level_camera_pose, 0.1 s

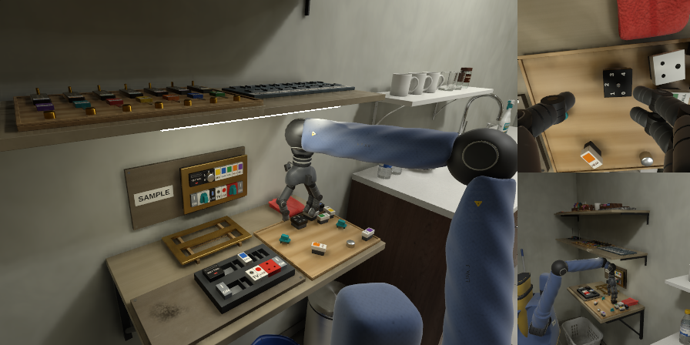R 147 524 936, 0 100 -1, 89 0 46, 74, tips 0 -49 177, 15 47 178, -15 47 178. Base. Camera 602, 1 38 93, 100 -2 0
R537631484500600499589500546074t500500500i500500500m500500500 B500500500

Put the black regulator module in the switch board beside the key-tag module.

R539631489501600500584499555074i500501500m500501500
